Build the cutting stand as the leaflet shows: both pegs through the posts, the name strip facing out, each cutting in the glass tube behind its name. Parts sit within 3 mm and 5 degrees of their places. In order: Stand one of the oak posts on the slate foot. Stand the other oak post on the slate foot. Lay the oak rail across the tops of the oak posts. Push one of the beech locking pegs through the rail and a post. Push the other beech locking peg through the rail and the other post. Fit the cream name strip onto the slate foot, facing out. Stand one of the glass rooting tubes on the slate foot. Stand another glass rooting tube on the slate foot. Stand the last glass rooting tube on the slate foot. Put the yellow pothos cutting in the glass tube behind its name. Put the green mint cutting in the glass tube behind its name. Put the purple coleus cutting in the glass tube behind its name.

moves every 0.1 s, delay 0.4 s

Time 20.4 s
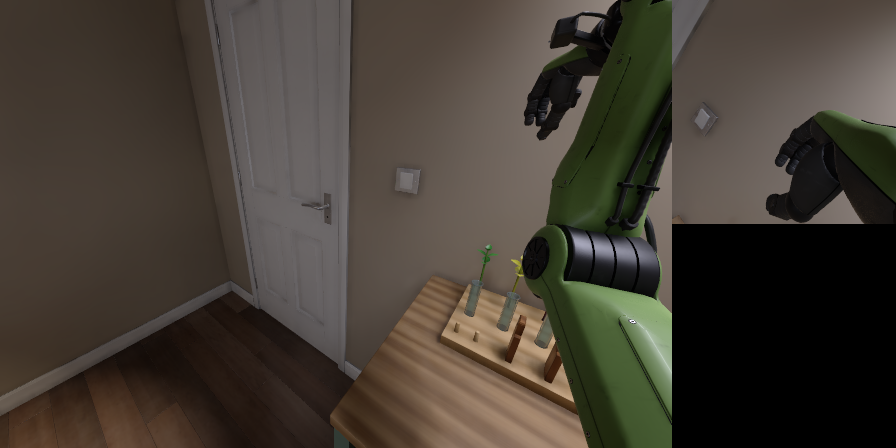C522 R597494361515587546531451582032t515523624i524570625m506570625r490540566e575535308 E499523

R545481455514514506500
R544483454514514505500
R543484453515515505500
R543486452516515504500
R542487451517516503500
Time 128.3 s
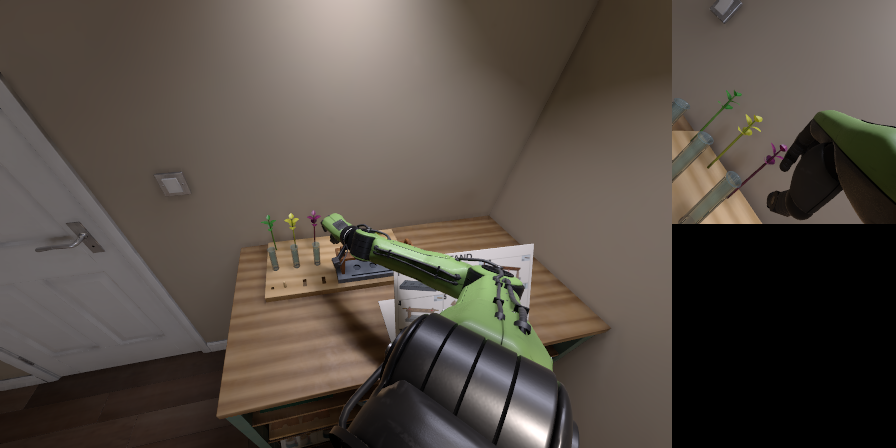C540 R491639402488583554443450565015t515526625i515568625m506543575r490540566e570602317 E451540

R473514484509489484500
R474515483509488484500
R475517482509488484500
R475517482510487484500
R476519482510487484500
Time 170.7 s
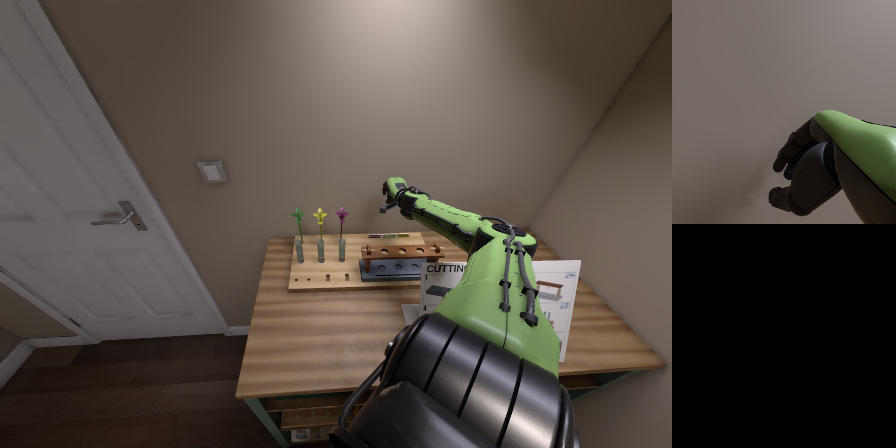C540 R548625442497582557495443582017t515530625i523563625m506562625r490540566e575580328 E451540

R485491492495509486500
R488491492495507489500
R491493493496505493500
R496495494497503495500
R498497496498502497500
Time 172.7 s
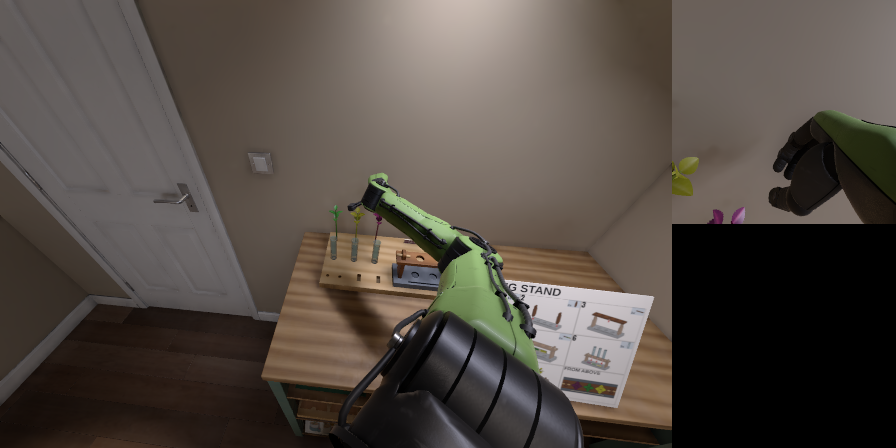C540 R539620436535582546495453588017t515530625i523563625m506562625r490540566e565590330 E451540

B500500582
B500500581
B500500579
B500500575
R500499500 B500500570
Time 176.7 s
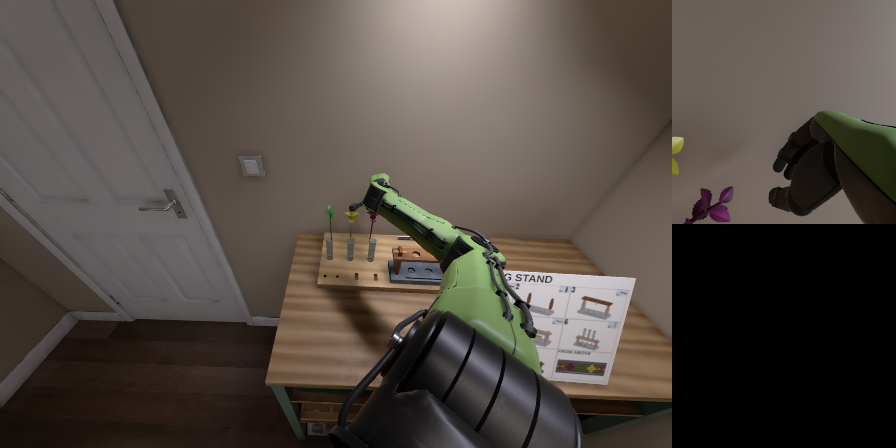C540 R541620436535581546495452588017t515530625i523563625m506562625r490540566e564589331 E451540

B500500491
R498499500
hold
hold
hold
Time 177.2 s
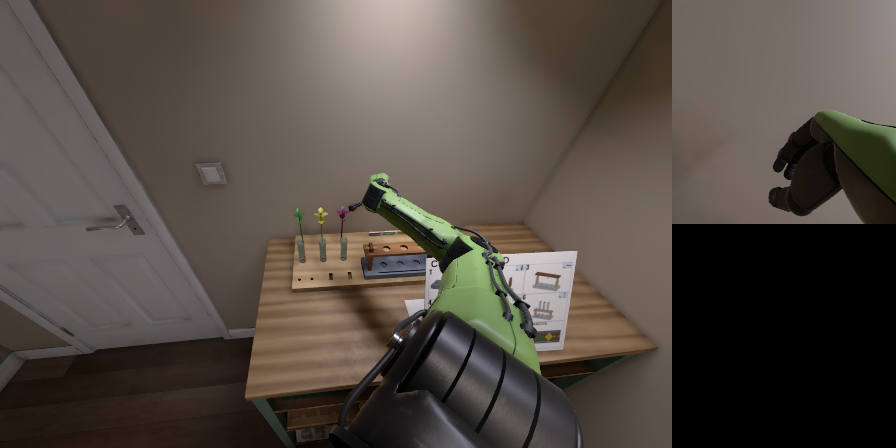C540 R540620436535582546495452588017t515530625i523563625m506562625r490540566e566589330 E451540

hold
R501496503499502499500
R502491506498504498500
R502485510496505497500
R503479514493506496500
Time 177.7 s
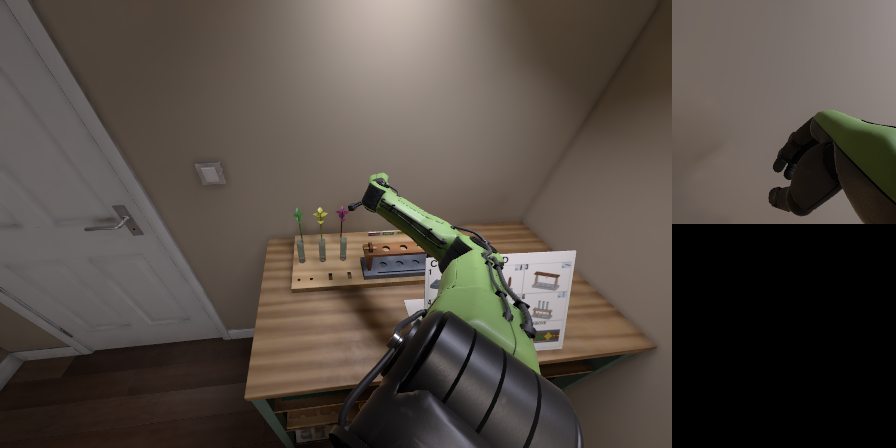C540 R540620436535582546495453588017t515530625i523563625m506562625r490540566e565590330 E451540

R506472516490506496500
R510468515487505496500
R513466512486503497500
R515465509485501498500
R515465506485497500500
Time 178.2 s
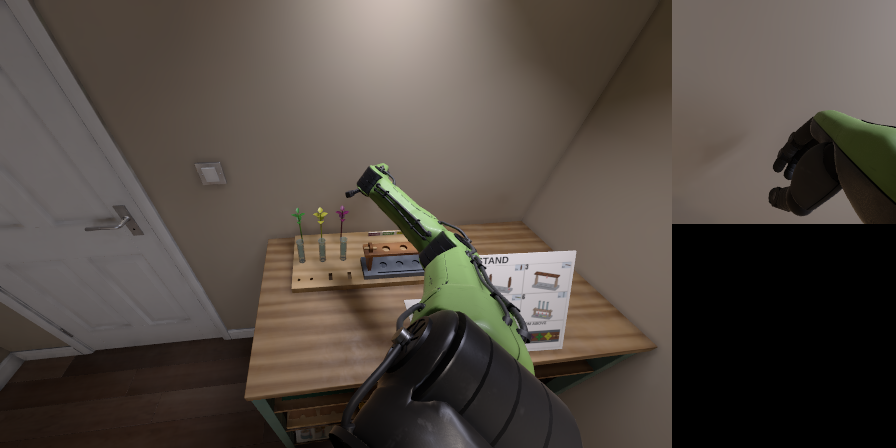C540 R542611442543584534501462593017t515530625i523563625m506562625r490540566e553590336 E451540

R515467503485495501500
R513471501488493502500
R512475500491492503500
R510483502496494503500
R508490504500497503500
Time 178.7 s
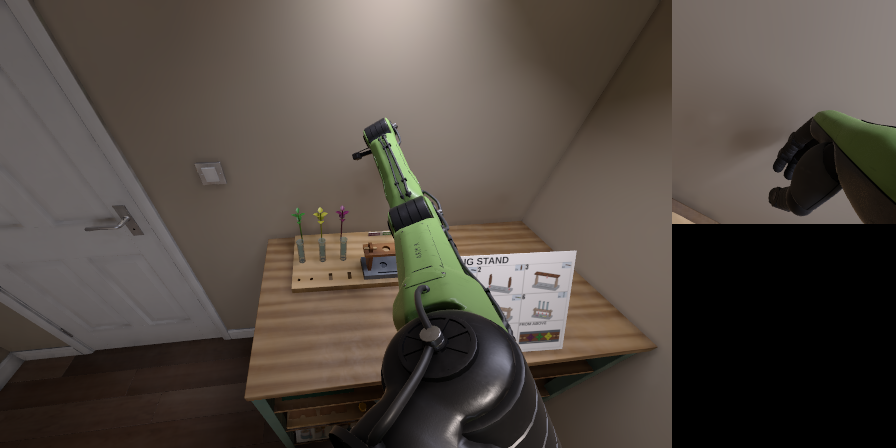C540 R550594446545589510500489599017t515530625i523563625m506562625r490540566e538572347 E451540

R505495503
hold
hold
hold
hold
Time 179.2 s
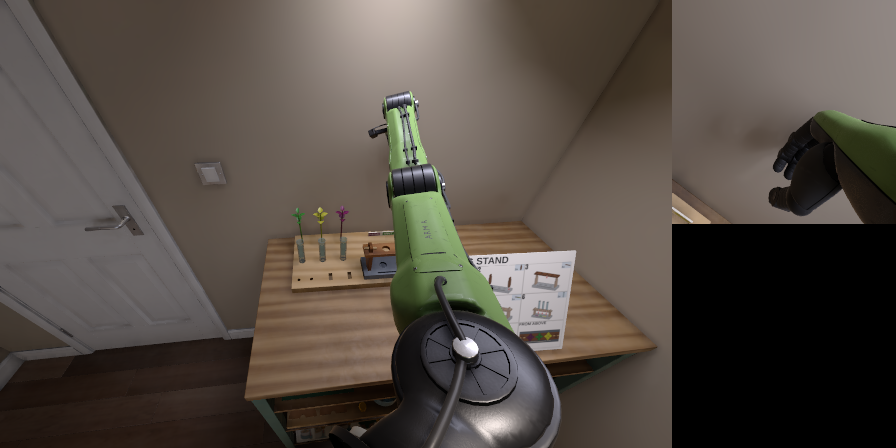C540 R555586447540592507491496600017t515530625i523563625m506562625r490540566e537559349 E451540

R500502500
R500505500e500505500
R499510500e500510500
R499513500e500515500
R499516500e500518500
R500520500e500520500
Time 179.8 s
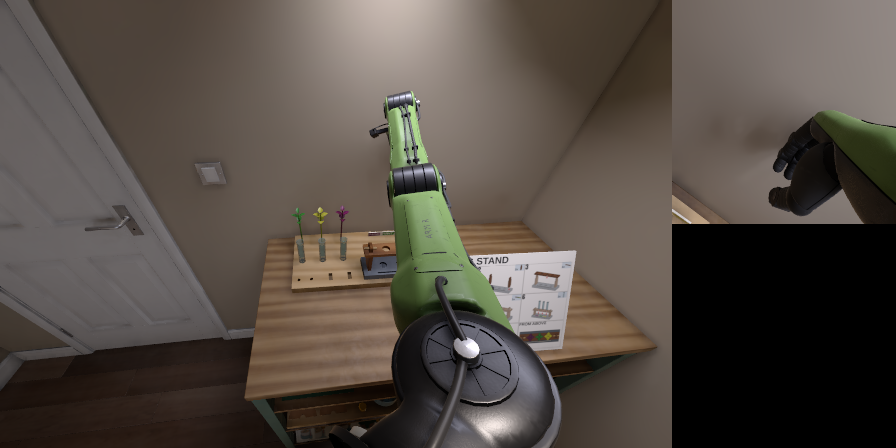C540 R555586447540591507492496600017t515530625i523563625m506562625r490540566e537559349 E451540

R500524499e500521500
R500527499e500523500
R500525499e500523500
R500523500e500522500
R500521499e500522500
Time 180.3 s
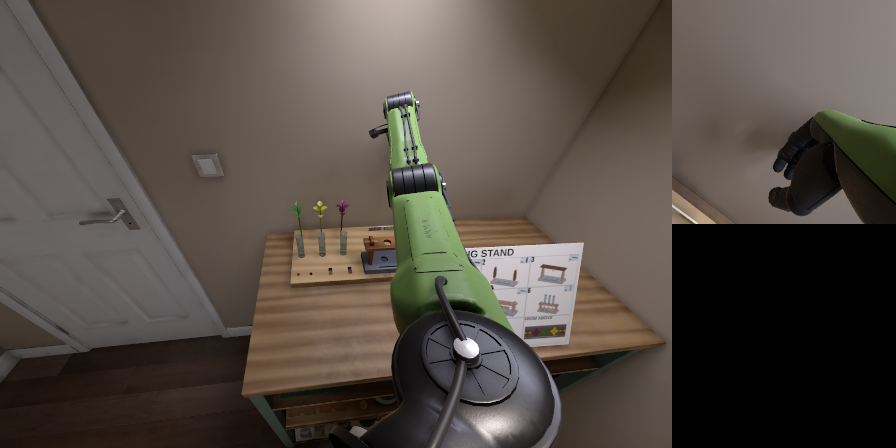C540 R555587447540591507492496600017t515530625i523563625m506562625r490540566e537560349 E451540

R500522499e500522500
R500523499e500523500
R500524499e500523500
R500524499e500523500
R500524499e500523500
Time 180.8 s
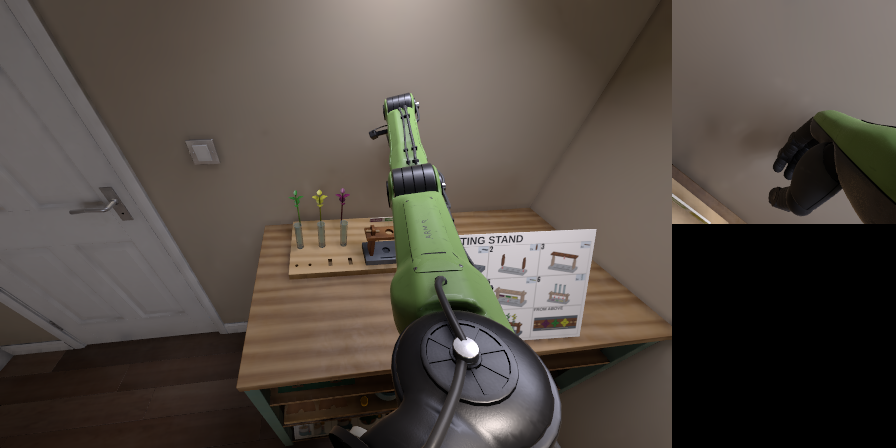C540 R555587447540591507492496600017t515530625i523563625m506562625r490540566e537560349 E451540

R500523499e500522500
R500521499e500522500
R499522500e500522500
R499523500e500522500
R500524499e500522500
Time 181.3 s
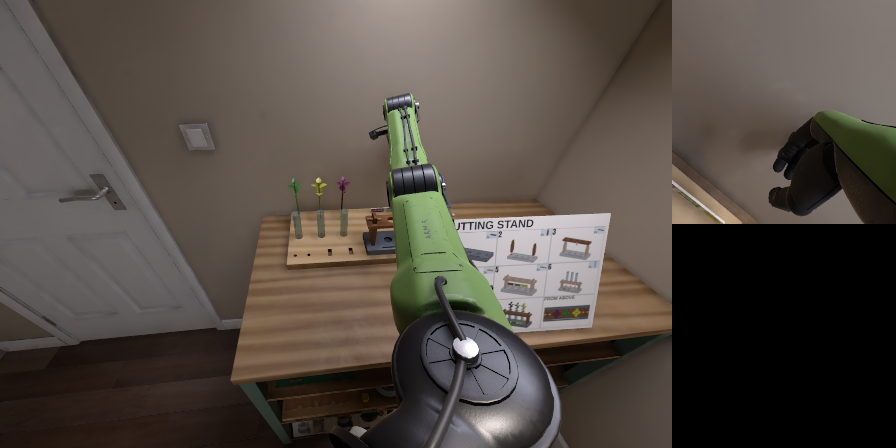C540 R555587447540591507492496600017t515530625i523563625m506562625r490540566e537559349 E451540

R500523499e500523500
R500523499e500523500
R500522499e500523500
R500522499e500522500
R500523500e500522500
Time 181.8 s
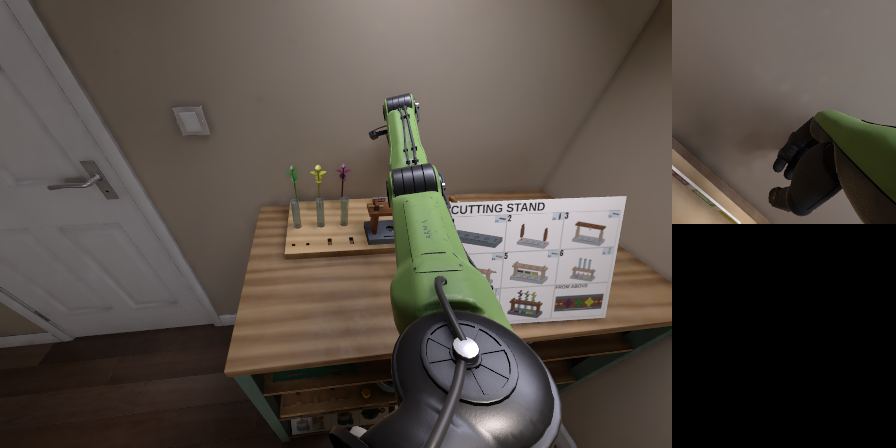C540 R555587447540591507492496600017t515530625i523563625m506562625r490540566e537558349 E451540

R500522500e500522500
R499522499e500522500
R499522499e500522500
R500523499e500522500
R500523500e500522500
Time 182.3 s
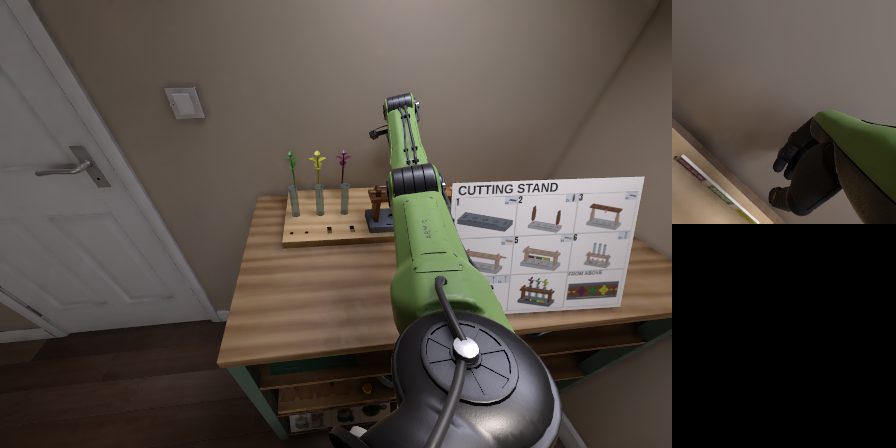C540 R555587447540591507492496600017t515530625i523563625m506562625r490540566e537560349 E451540

R500522500e500522500
R500521499e500522500
R500520499e500522500
R500517499e500521500
R500512500e500515500
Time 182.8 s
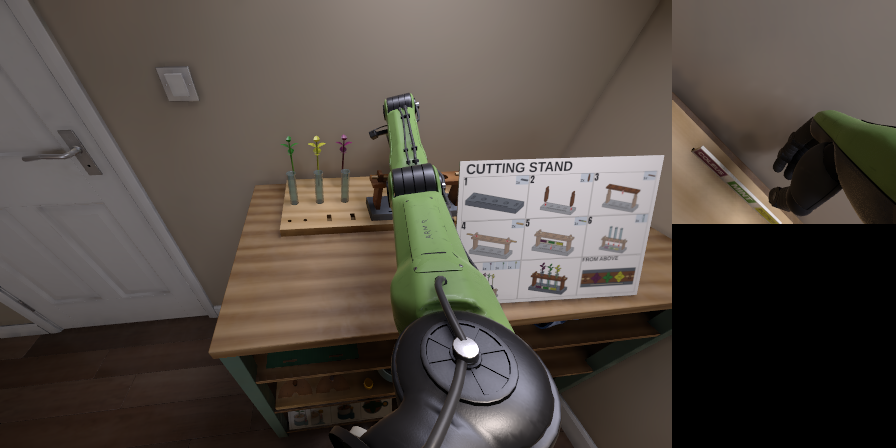C540 R555587447540591507492496600017t515530625i523563625m506562625r490540566e537560349 E451540

R500508500e500509500
R500504500e500505500
hold
hold
hold
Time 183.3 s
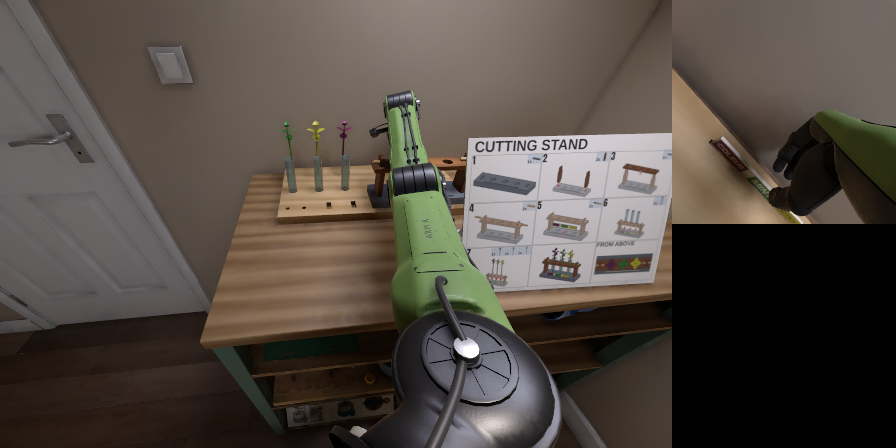C540 R555586447540591507492496600017t515530625i523563625m506562625r490540566e537559349 E451540

R501506501
R503511501
R504514501499500499500
R504513501
R502508500
R501503500
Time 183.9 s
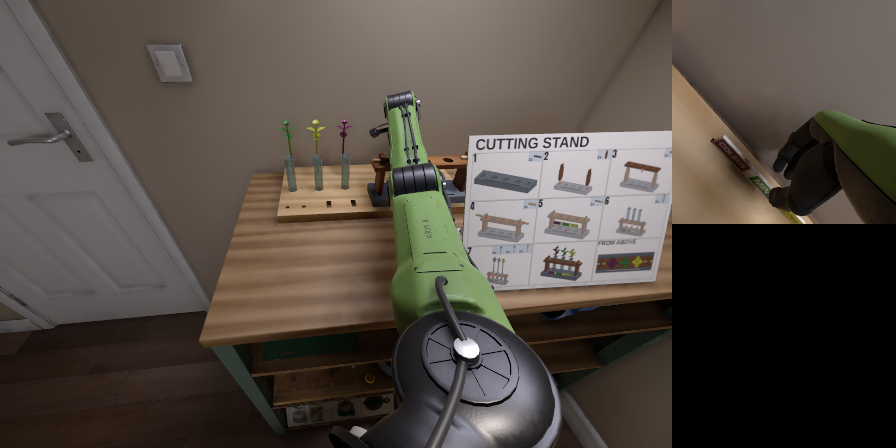C540 R555587447540591507492496600017t515530625i523563625m506562625r490540566e537559349 E451540

hold
Rt500505500i500496500m500496500
Rt500506500i500495500m500495500
Ri500495500m500495500
Rt500505500i500495500m500495500
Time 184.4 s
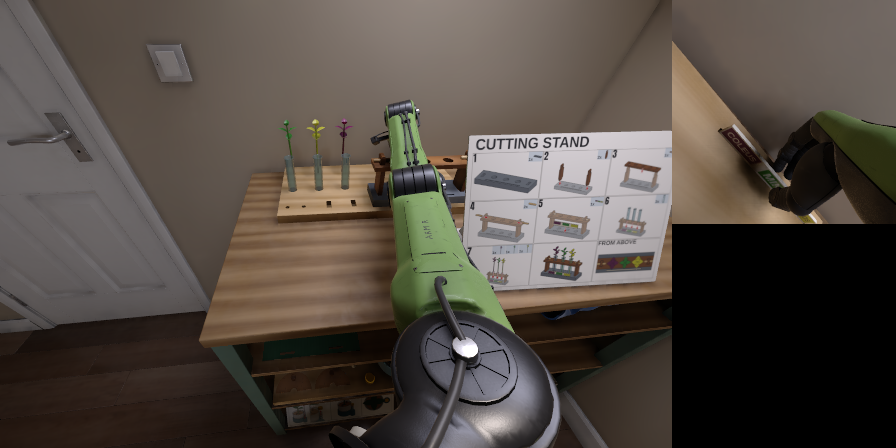C540 R557591447541591506492497600017t515530625i523563625m506562625r490540566e537560349 E451540

Rt500505500i500495500m500495500
Rt500505500i500494500m500495500
Rt500503500
Rt500505498i500498499m500498499r500500499
Rt501510496i499497498m499497497r500500497
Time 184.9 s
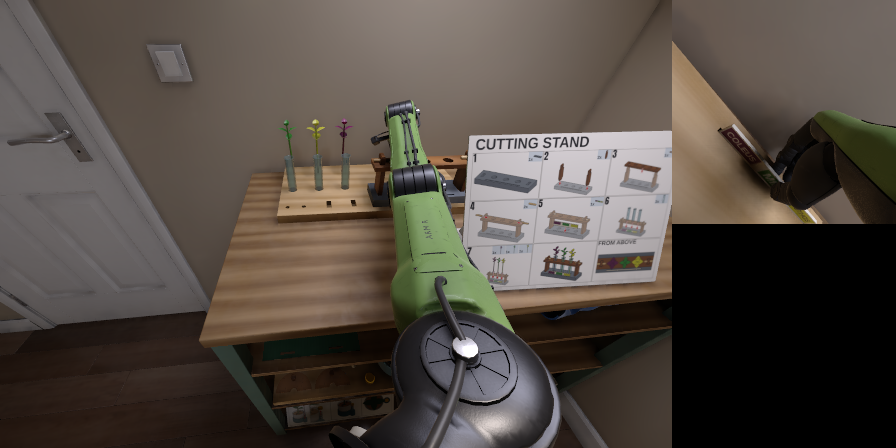C540 R557591447541591506492497600004t515537625i524556626m506556626r490540566e537560349 E451540

hold
Rt501511496i499495498m500494497r500500497
Rt501510497i499494498m500494498r500500497
R499497499
R500492499r500500497e500493500
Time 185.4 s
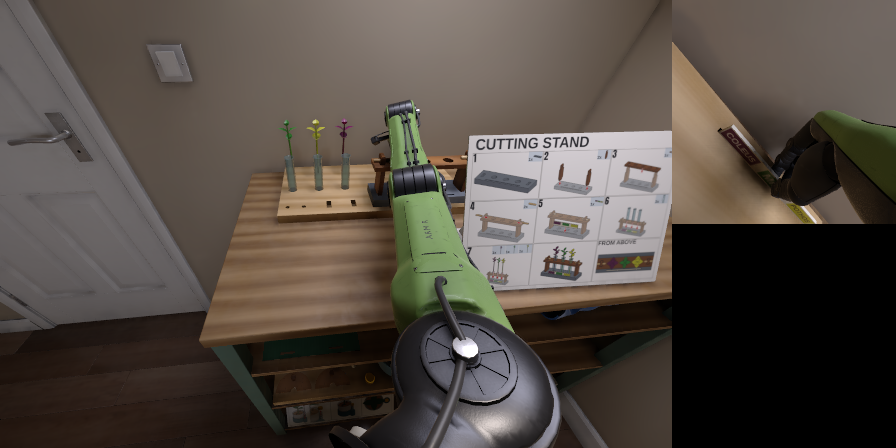C540 R557591447541591506492497600000t515539624i524554626m506554625r490540564e537560349 E451540

R500487500e500486500
R500481500r500501497e500480500
R499477499e500479500
R499473500e500478500
R500474500r500501498e500477500
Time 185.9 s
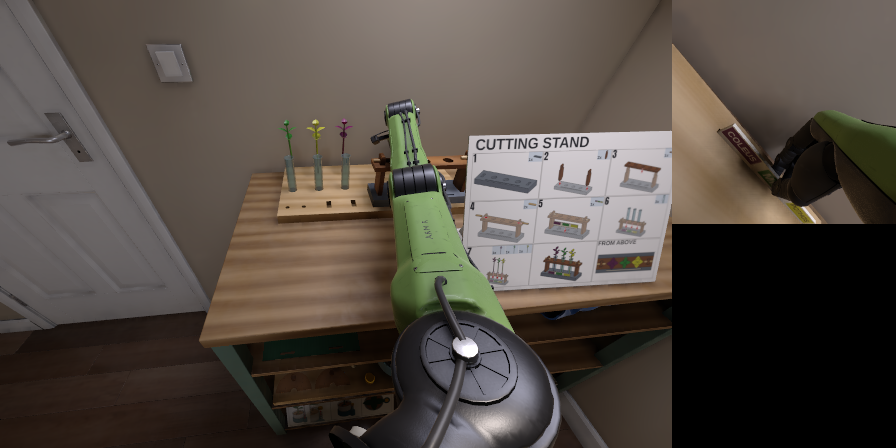C540 R557591447541591506492497600000t515539625i524554625m506554626r490540560e537559349 E451540

R500476500e500477500
R500477500e500477500
R500477500r500501499e500477500
R500477500e500477500
R500477500e500478500
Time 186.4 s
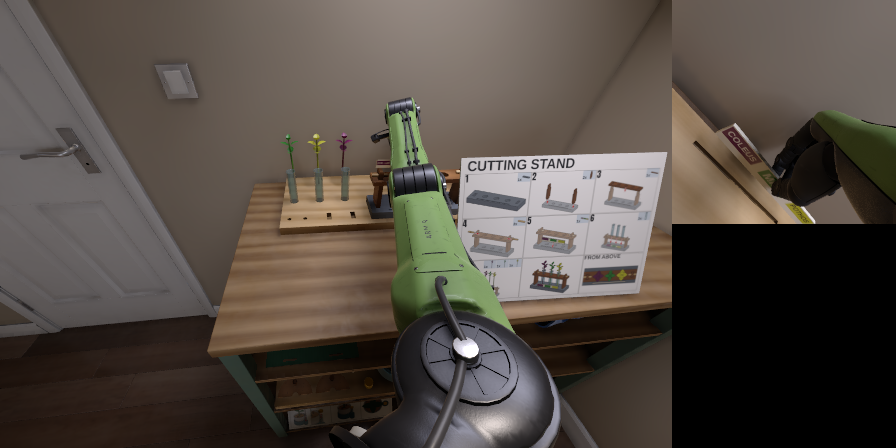C540 R557590447541591507491497600000t515539625i524553625m506554626r490542557e537558349 E451540

R500477500e500478500
R500477500e500478500
R500477500e500478500
R500476500e500478500
R500477500e500478500
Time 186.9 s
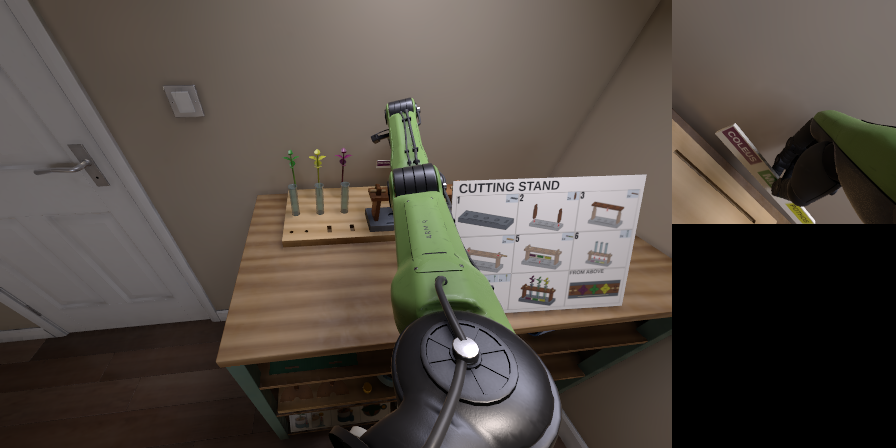C540 R557590447541591507491497600000t515539625i524553625m506554626r490543556e537558349 E451540

R499477500e500478500
R499478500e500478500
R499478500e500478500
R500478500e500478500
R500478500e500478500
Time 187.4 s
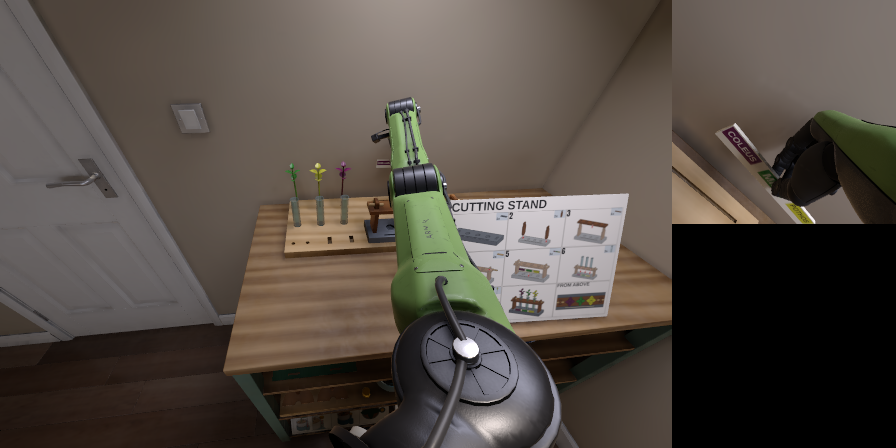C540 R557590447541591507491496600000t515539625i524553625m506554626r490543556e537558349 E451540

R500481500e500478500
R500486500e500482500
R500492500e500490500
Re500497500
hold
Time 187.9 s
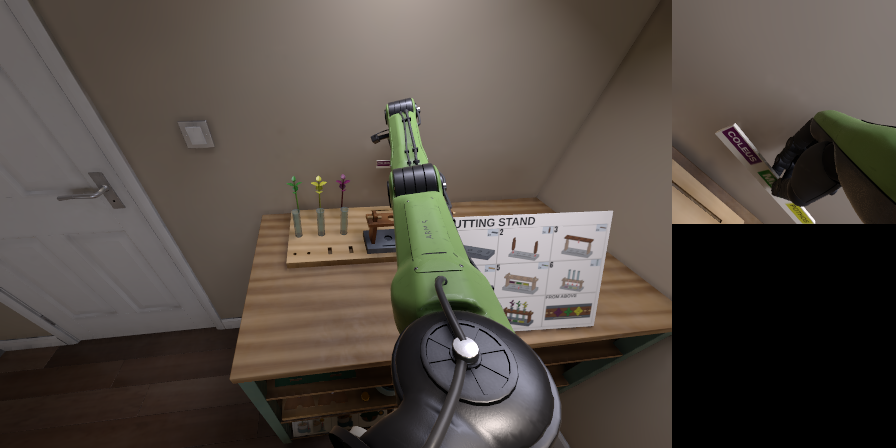C540 R557590447541591507491497600000t515539625i524553625m506554626r490543556e537559349 E451540

hold
R500498499
hold
R497498499
R491496499500499500500
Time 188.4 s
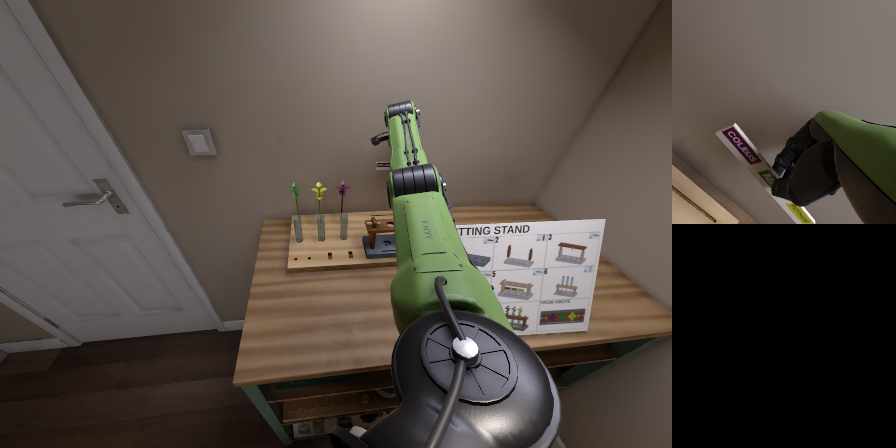C540 R557592447541591506491497600000t515539625i524553625m506554626r490543556e537560349 E451540

R482492499500498500500
R471487498500497499500
R460484496500495499500
R450482494500493500500t502511497
R444480492501493501500
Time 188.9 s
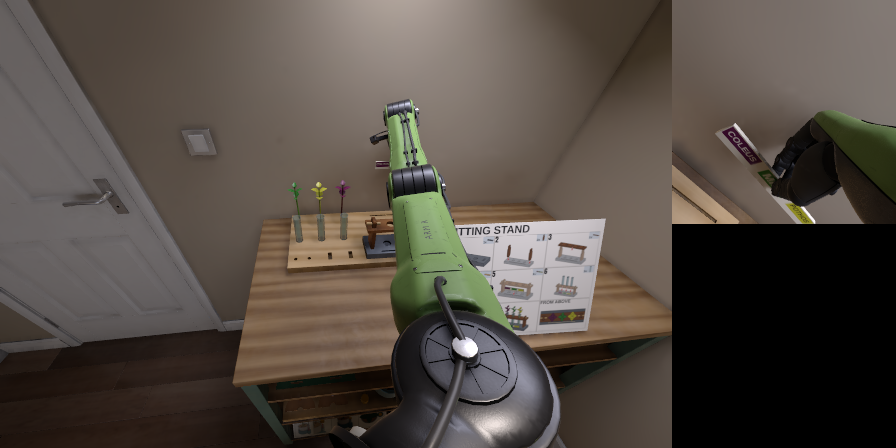C540 R554590447540591507491497600000t515539625i524553625m506554626r490543556e536561349 E451540

R440480490502492501500
R440481488503492501500
R440481487504491502500
R441481486504491503500
R442481485505491503500
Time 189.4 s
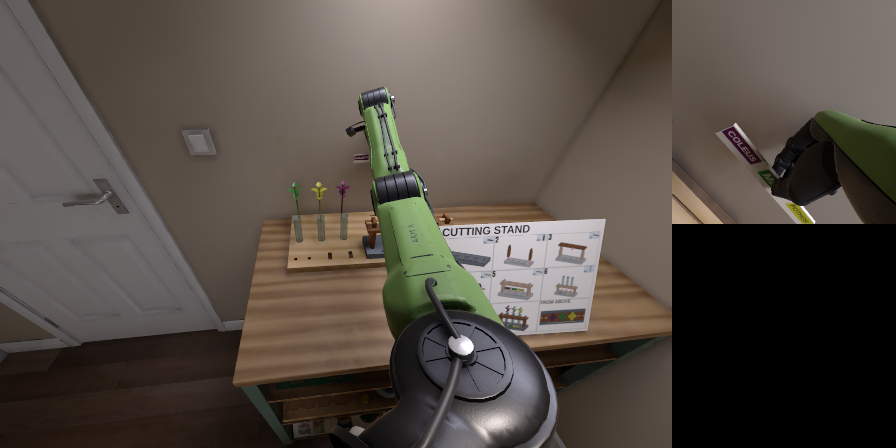C540 R530581445540591512480495598000t515539625i524554626m506554626r490543556e526566349 E451540

R441480485507490504500
R441480485508489504500
R441481484508488504500
R441483483509487504500
R441484483510487504500
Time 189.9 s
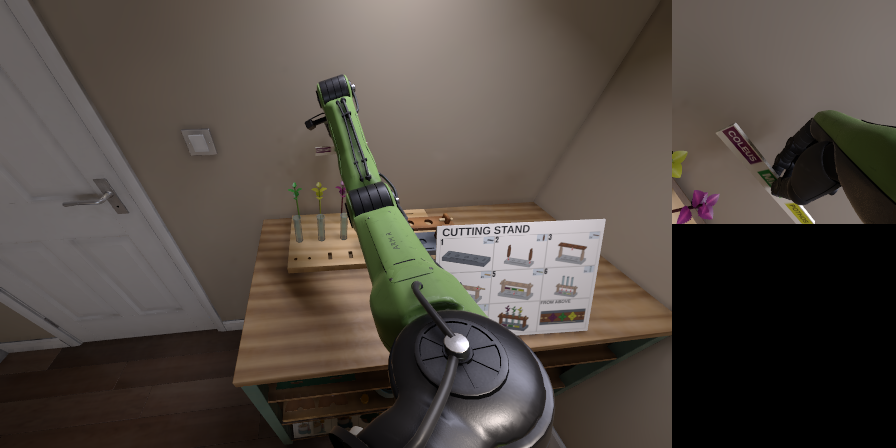C540 R498572438533591526464486592000t515539625i524554626m506554626r490543556e514571347 E451540

R442485482510487504500
R446486481509488504500
R454488481507490504500
R463490483506492503500
R474493487504494503500
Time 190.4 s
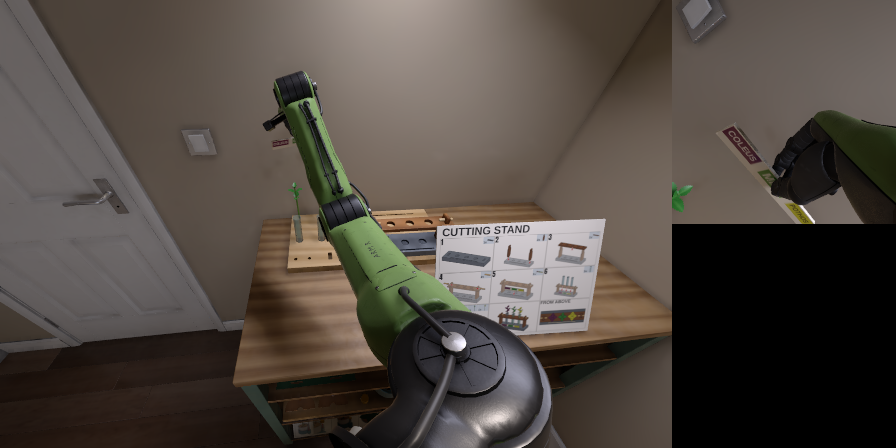C540 R467562430518586547446468578000t515539625i524554626m506554626r490543556e501576343 E451540

R483495491502496502500
R492497496501498501500
R498499499
hold
R500500500
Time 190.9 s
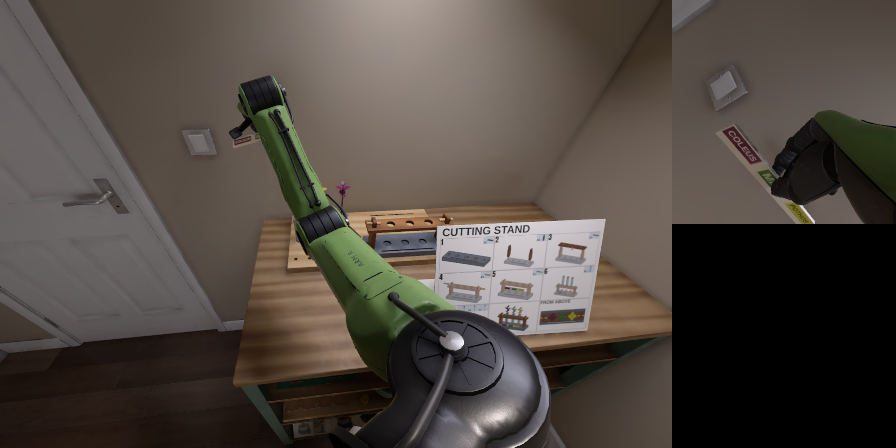C540 R447557422505581558437457565000t515539625i524554626m506554626r490543556e493579340 E451540

hold
hold
B500500503
B500500511
B500500523
R498500499 B500500535
